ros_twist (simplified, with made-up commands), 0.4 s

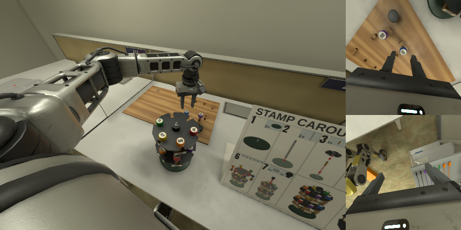R 57 -572 282, 0 0 -100, 0 -100 0, 110. L 520 210 116, -1 -1 -100, -68 74 0, 40. Base. Head 31 45. Camera 110 43 481, 61 37 -70, 52 -85 0

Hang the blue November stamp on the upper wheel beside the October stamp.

right_twist: {linear: {x: 0.000, y: 0.000, z: 0.000}, angular: {x: 0.00, y: 0.00, z: 0.00}}
right_gripper: {position: 0.110}
left_twist: {linear: {x: 0.002, y: -0.001, z: -0.029}, angular: {x: 0.01, y: 0.00, z: 0.01}}
left_gripper: {position: 0.040}
cmd_vel: {linear: {x: 0.000, y: 0.000}, angular: {z: 0.000}}
head: {pan: 0.00, tilt: 0.00}
